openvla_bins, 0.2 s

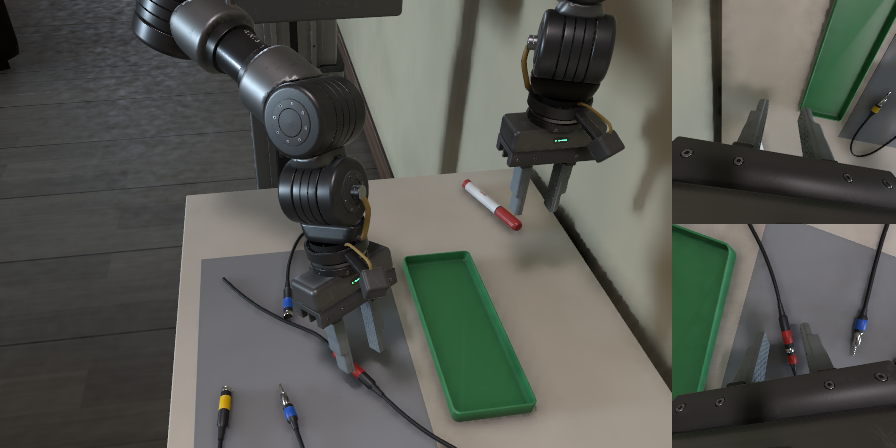R 29 150 739, 20 89 42, -77 41 -50, 38. L 253 -28 798, 0 77 63, -99 9 -10, 36. Camera 634, 0 -77 -63

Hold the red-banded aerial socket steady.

128 133 132 128 128 128 88 128 128 128 128 128 128 83
